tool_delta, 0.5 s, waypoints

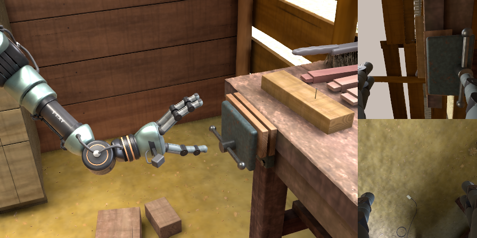R -194 413 -55, 0 100 0, 55 0 83, 126, tips 0 -75 146, 12 74 147, -12 74 147. L 24 505 814, 95 -14 28, 10 98 15, 126, tips 0 75 145, 12 -74 147, -12 -74 147. Camera 1257, -2 51 86, 100 4 0

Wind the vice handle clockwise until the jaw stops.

R500500500500500500500 L501503550517501506500
